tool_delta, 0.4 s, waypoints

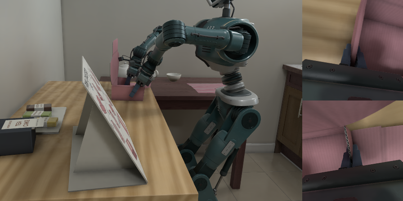R -133 387 1599, -37 93 -2, -7 -1 100, 3. L -81 371 1368, -51 86 -1, 1 1 100, 10. Base. Camera 405, 1 28 96, 100 -3 0

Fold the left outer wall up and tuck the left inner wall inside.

R488497515502498496497 L504501519500492500499 B500500500
